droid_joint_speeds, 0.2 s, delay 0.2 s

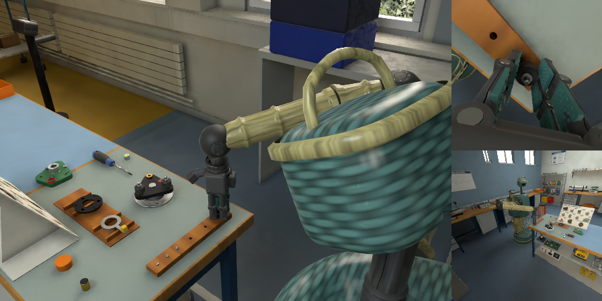R joints 142 68 36 124 -78 -77 19, 576 -384 37, 0 0 -100, 45 -89 0, 26. Torso joints 510. Base. Camera 6 331 805, 51 -68 -53, -81 -58 -3

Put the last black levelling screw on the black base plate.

[0.19, -0.01, 0.13, -0.07, 0.22, -0.24, -0.30, 1.00, 0.000, 0.000, 0.000, 0.00]
